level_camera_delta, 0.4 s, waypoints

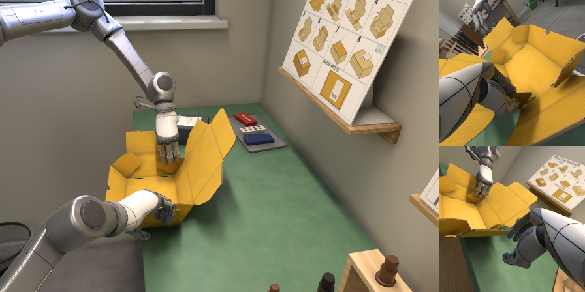R -134 575 613, 21 93 31, 53 -38 76, 35, tips 14 25 134, 25 76 135, 6 77 135, -11 77 131. L -144 628 974, 11 99 2, -17 -1 99, 0, tips 17 -42 134, 25 -56 135, 6 -57 135, -11 -57 131. Base. Camera 1495, 2 51 86, 100 -3 0

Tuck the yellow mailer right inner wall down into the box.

R500501502499499500501t500500500i500500500m500500500 L482510498505500467500t500488495i499508497m500503499r500502500 B500500500
